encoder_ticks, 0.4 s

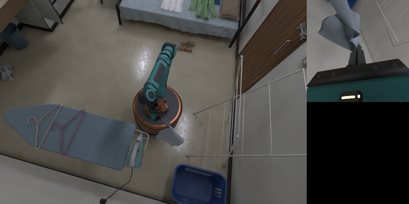R joints 4 -27 105 51 77 -51, 445 140 1227, 41 73 -55, -78 59 20, 2. Camera 750 101 2223, -39 -8 -92, -25 97 2
2099,1737,3242,2629,2923,1464,2

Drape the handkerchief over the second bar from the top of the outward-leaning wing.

1976,1669,3334,2753,2899,1361,0
